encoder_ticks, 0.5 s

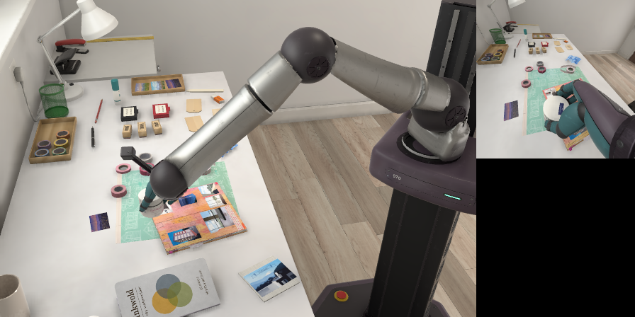R joints 37 64 -4 67 129 -61 -13, 432 -516 115, 15 -50 -85, -96 -26 -1, 42, tips 16 18 124, 21 74 125, 4 76 125, -13 71 122, -27 70 109. Torso joints 698. Camera 1081 190 870, -68 -47 -56, -57 82 0
2473,2779,2002,2809,3518,1349,1902,42,16,18,124,21,74,125,4,76,125,-13,71,122,-27,70,109,698

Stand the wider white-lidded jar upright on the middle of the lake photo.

2544,2776,1956,2910,3543,1391,1988,27,17,60,108,20,50,118,5,61,121,-12,66,120,-27,71,109,698
